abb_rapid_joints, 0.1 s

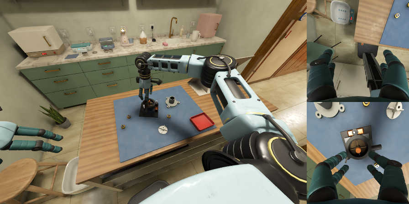R joints 98 39 -103 77 -82 84 80, 560 -224 146, 0 0 -100, -74 67 0, 48, tips 19 -32 131, 19 32 131, -19 31 131, -19 -31 131. L joints 130 63 -104 126 -63 98 -27, 352 214 296, 0 0 -100, 0 -100 0, 112, tips 19 66 131, 19 -66 131, -19 -66 131, -19 66 131. Torso joints 744. Base. Head -28 47. Camera 125 -37 585, 60 -33 -73, -47 -88 0
T_ROB_R: MoveAbsJ [97.9,38.5,-103.0,77.2,-82.3,83.8,79.8], vmax, fine, tool0;
T_ROB_R: g_MoveTo 47.7;
T_ROB_R: Set_thumb [18.9,-32.0,131.3];
T_ROB_R: Set_index [18.6,31.9,131.2];
T_ROB_R: Set_middle [-18.6,31.3,131.0];
T_ROB_R: Set_ring [-18.6,-31.0,130.9];
T_ROB_L: MoveAbsJ [130.0,62.9,-103.6,125.8,-62.6,97.7,-27.3], vmax, fine, tool0;
T_ROB_L: g_MoveTo 111.7;
T_ROB_L: Set_thumb [18.6,66.1,131.0];
T_ROB_L: Set_index [18.6,-66.1,131.1];
T_ROB_L: Set_middle [-18.6,-66.1,131.0];
T_ROB_L: Set_ring [-18.6,66.1,131.0];
Set_torso [744.3];
Set_base [0.0,0.0,0.0];
Set_head [-28.3,46.5];

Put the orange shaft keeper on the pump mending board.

T_ROB_R: MoveAbsJ [97.1,38.0,-103.0,76.9,-82.5,82.7,79.7], vmax, fine, tool0;
T_ROB_R: Set_thumb [18.9,-32.6,131.4];
T_ROB_R: Set_index [18.6,31.9,131.3];
T_ROB_R: Set_middle [-18.6,31.2,131.0];
T_ROB_R: Set_ring [-18.6,-31.7,130.6];
Set_base [0.0,-0.1,0.0];
Set_head [-28.2,46.5];
